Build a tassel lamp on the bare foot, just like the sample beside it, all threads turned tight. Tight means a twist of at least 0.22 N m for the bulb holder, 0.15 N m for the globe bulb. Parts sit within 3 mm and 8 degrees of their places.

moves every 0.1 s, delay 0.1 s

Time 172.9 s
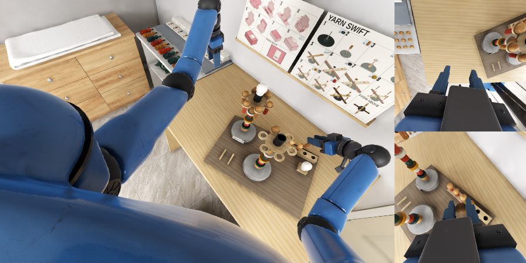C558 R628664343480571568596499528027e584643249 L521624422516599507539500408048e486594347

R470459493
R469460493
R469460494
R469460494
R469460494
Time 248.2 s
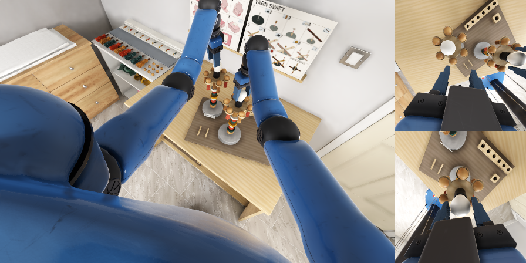C558 R551642384500600500571500570054e552594305 L521624422516599507539500408048e486594347

R500500500500442500500
R500500500500442500500
R500499500500442500500
R500499499500442500500
R499499499500442500500
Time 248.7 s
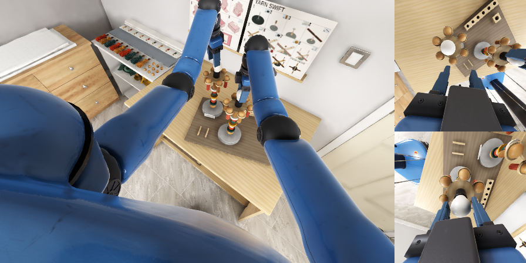C558 R551642384500600499470501595054e552594305 L521624422516599507539500408048e486594347

R499500499500441500500
R500500500500441501500
R500500500500443501495
R500499500501462500500
R500499499501485500500
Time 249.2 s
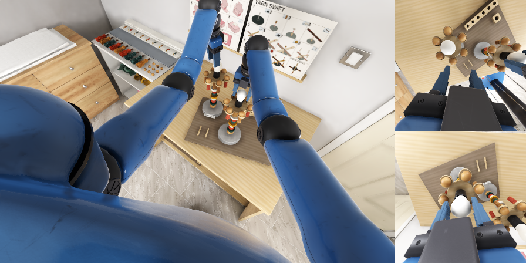C558 R550642384500600499405500531054e552594305 L521624422516599507539500408048e486594347

R500500499500497500495
R500500500500500500495
R500499500500500500495
R501499500500501500495
hold
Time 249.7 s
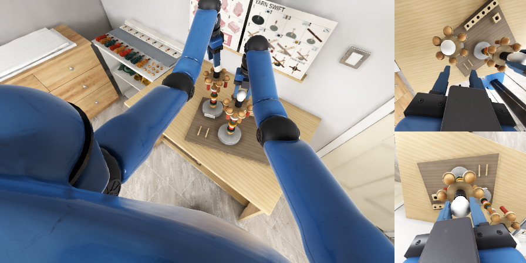C558 R551642384500600500403500525043e552594305 L521624422516598507539500408048e486594347

R501499500500502500495
R501501500500519500500
R501503500500541500500
R501504500500553500500
R501506500500557500500
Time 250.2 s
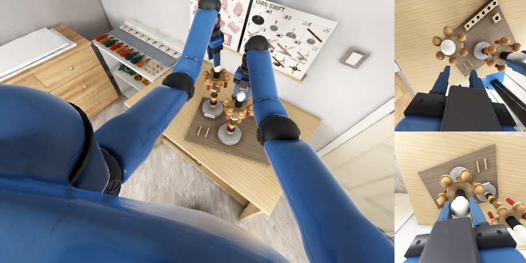C558 R551643385500600500421500561043e552594306 L521624422516598507539500408048e486594347

R501507499499557500500
R502507499499557500500
R502507499499557500500
R502507499499557500500
R502507498499557500500
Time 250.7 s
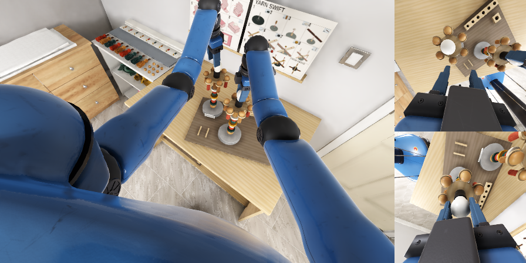C558 R550643385500600501525499597043e552594306 L521624422516598507539500408048e486594347

R502507498499557500500
R502507498499557500500
R501507497499558500500
R501507497499557500500
R501507497499557501500
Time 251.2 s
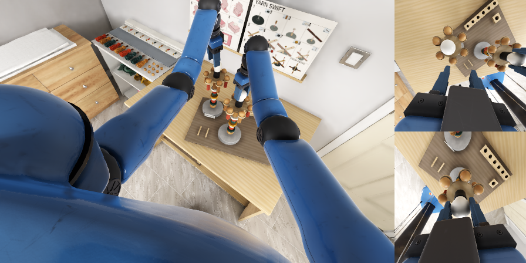C558 R551643385500600501597500524043e552594305 L521624422516598507539500408048e486594347

R501507497499557501500
R500507497499557501500
R500507497498557500500
R500506497498557500500
R500506497499557500500
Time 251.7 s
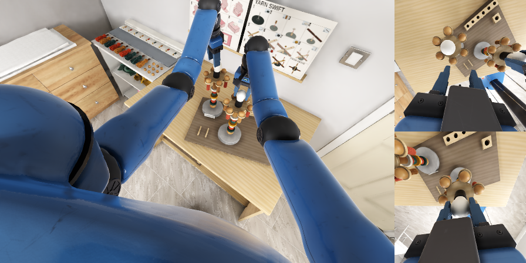C558 R551643385500600500568500427043e552594306 L521624422516598507539500408048e486594347

R499506497499557500500
R499506497499557500500
R499506497499556501500
R499506498499549501500
R499506498499541500500
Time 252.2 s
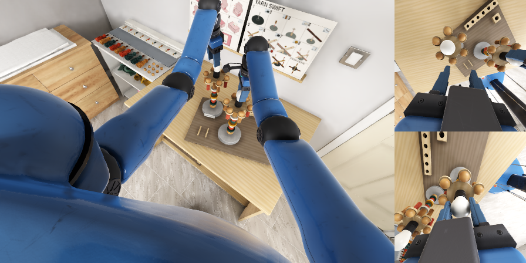C558 R551643385500600500482500402043e552594306 L521624422516598507539500408048e486594347

R499506498499531500500
R499506499499522500500
R499505499499514500500
hold
hold
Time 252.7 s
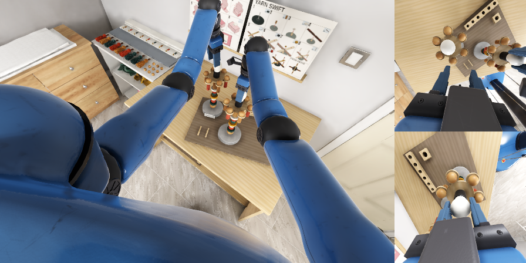C558 R551644385500600500444500417044e552594305 L521624422516598507539500408048e486594347

R500501498
R500498498499500500513
hold
hold
hold
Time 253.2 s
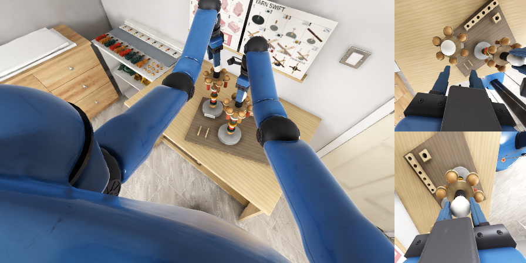C558 R551643384500600500444500417044e552595305 L521624421516599507539500408048e486594347

hold
hold
hold
hold
hold
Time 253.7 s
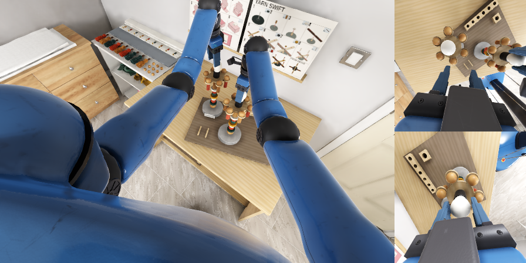C558 R551643384500600500444500417057e552594305 L521624422516598507539500408048e486594347

hold
hold
hold
hold
hold
R499499500
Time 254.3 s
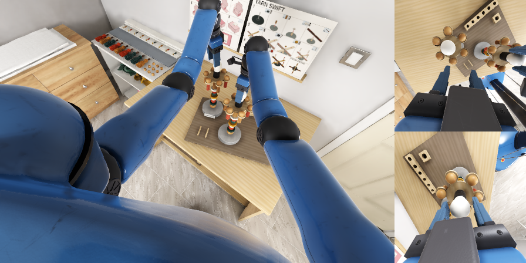C558 R551643384500600499444500417057e552594305 L521624421516599507539500408048e486594347

hold
hold
hold
R500498500500496500500
R500495500500492500500
